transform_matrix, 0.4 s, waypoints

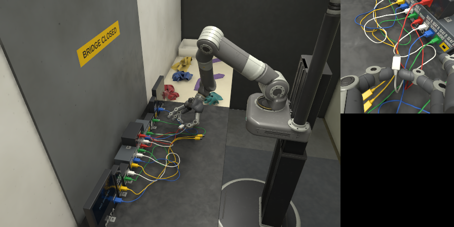R 509 23 102, 40 62 -67, 88 -47 8, 9, tips 0 -19 160, 30 94 176, 0 13 161, -30 95 176. Camera 225 1206 1047, 24 -78 -58, -96 -27 -3
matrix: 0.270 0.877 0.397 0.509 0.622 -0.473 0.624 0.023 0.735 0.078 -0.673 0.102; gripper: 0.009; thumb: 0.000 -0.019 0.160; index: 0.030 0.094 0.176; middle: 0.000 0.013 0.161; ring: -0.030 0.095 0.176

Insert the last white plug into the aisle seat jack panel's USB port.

matrix: 0.548 0.525 0.651 0.567 0.397 -0.848 0.351 0.000 0.737 0.066 -0.673 0.092; gripper: 0.000; thumb: 0.000 0.001 0.147; middle: 0.000 -0.015 0.141
